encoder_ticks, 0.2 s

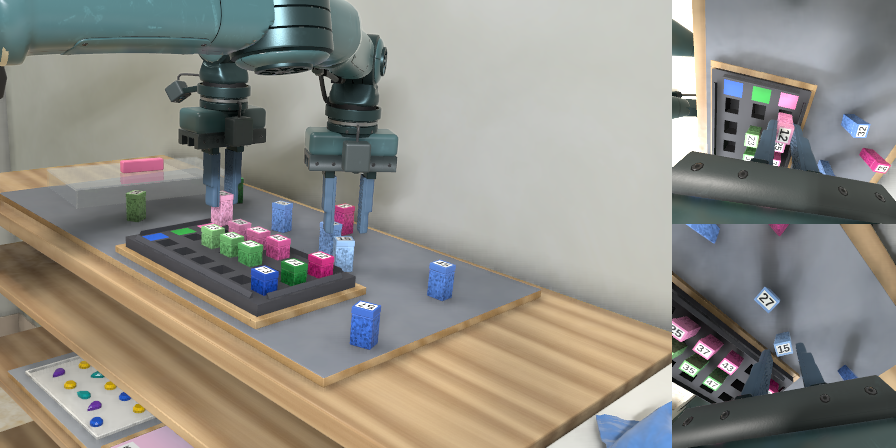R joints 91 -2 -105 49 -79 79 -22, 566 13 77, 0 0 -100, 95 -32 0, 34. L joints 98 38 -108 104 93 -76 -11, 449 152 85, 0 0 -100, 97 25 0, 20. Torso joints 362. Base. Camera 83 -792 358, 48 83 -29, 87 -49 6
3084,2028,851,2606,1149,2947,1801,34,3161,2482,820,3226,3110,1185,1919,20,362,0,0,2048

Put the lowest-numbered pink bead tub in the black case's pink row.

3084,2028,851,2606,1149,2947,1802,34,3157,2481,818,3225,3105,1189,1920,10,362,0,0,2048
